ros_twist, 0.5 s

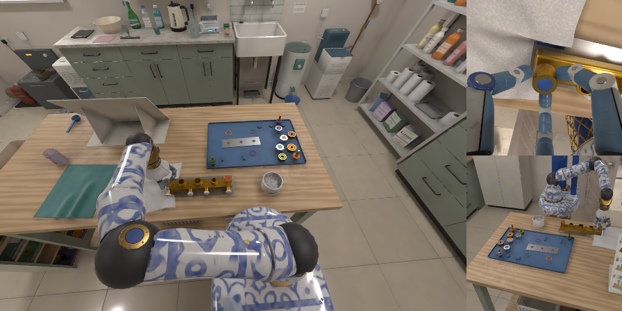R 358 407 943, 0 0 -100, -32 -95 0, 32, tips 0 -25 146, 20 12 145, -19 13 145. Base. Head -4 54. Camera 13 146 1587, 59 -4 -81, -7 -100 0

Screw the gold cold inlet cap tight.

twist: {linear: {x: 0.001, y: 0.000, z: 0.002}, angular: {x: 0.00, y: 0.00, z: 2.09}}
gripper: {position: 0.031}
thumb: {thumb_x: 0.000, thumb_y: 0.000, thumb_z: 0.000}
index: {index_x: 0.000, index_y: 0.000, index_z: 0.000}
middle: {middle_x: 0.000, middle_y: 0.000, middle_z: 0.000}
cmd_vel: {linear: {x: 0.000, y: 0.000}, angular: {z: 0.000}}
head: {pan: 0.00, tilt: 0.00}
